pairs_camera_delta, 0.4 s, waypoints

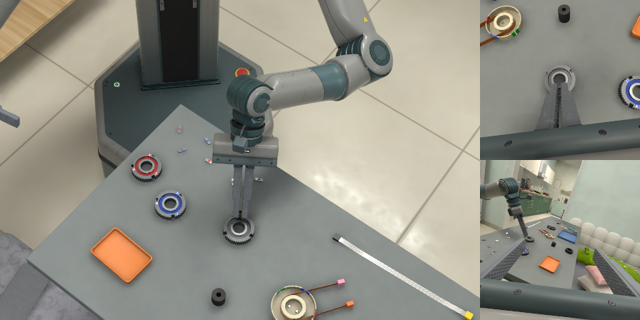R -471 -33 1496, 90 42 -13, -39 64 -65, 128. L 1 105 1642, -7 88 47, -100 -7 -1, 6. Camera 1483, 5 -53 -84

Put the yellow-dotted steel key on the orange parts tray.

R: rotation rx=-0.1 ry=+0.0 rz=+0.0 | L: position x=-38 y=-6 z=-40 rotation rx=-0.6 ry=+1.3 rz=+1.6 grip=-5
